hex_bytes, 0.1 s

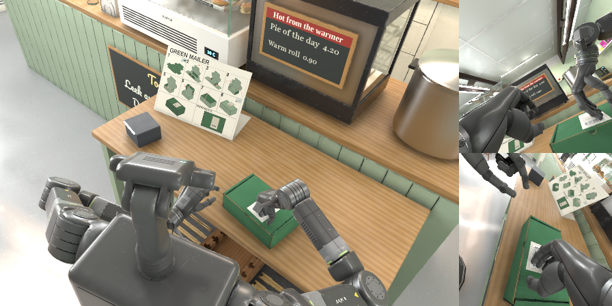R 167 1002 734, 4 99 -10, -42 11 90, 25, tips 15 28 124, 22 69 126, 4 67 126, -13 66 122, -27 69 109. L -6 934 768, 66 47 59, -27 88 -40, 10, tips 15 -30 124, 15 -67 126, 7 -43 74, -10 -40 66, -22 -39 60. Base. Camera 1896, 3 70 72, 100 -5 0

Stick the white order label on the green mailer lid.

766826800800800800C218008008008008008008008008008008008008008008008047FF805800800800E65800800800800800800800800800800800800800800800800800800
